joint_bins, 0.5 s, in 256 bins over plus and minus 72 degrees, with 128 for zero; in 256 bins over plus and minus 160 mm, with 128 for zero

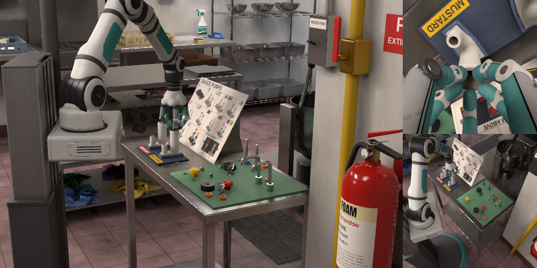R joints -57 34 101 0 45 36, 353 460 134, 0 0 -100, 93 37 0, 20, tips 0 -19 145, 18 -6 146, 11 14 145, -10 14 145, -17 -6 146. Torso joints 744. Base. Camera 297 -1760 756, 7 96 -28, 100 -7 0

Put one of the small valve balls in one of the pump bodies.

140 118 139 128 127 116 37 128 128 128 128 128 129 129 129 129 127 130 129 127 128 129 128 128 128 128
